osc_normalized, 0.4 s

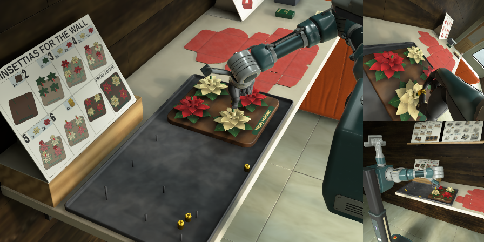R 474 -359 99, 0 0 -100, 39 -92 0, 4, tips 18 32 107, 18 59 108, 6 45 63, -10 43 56, -22 42 51. Base. Camera 32 806 955, 38 -71 -60, -88 -47 -1

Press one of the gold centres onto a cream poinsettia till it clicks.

[-0.007, 0.011, -0.033, 0.000, 0.000, 0.000, 1.00, 0.000, 0.000, 0.000, 0.000, 0.000, 0.000, 0.000, 0.000, 0.000, 0.000, 0.000, 0.000, 0.000, 0.000, 0.000, 0.000, 0.000, 0.000]
